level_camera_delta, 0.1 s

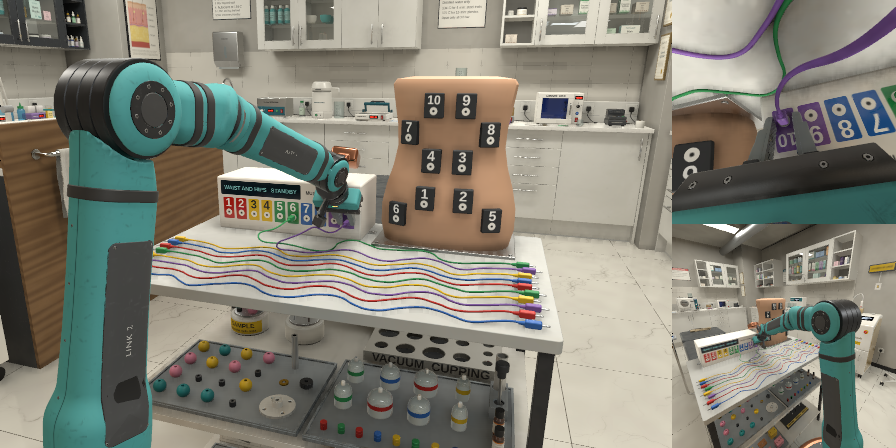R 26 350 1273, 22 70 68, -95 0 31, 24. Camera 411, 0 27 96, 100 0 0

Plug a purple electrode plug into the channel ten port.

R500500500500500500503
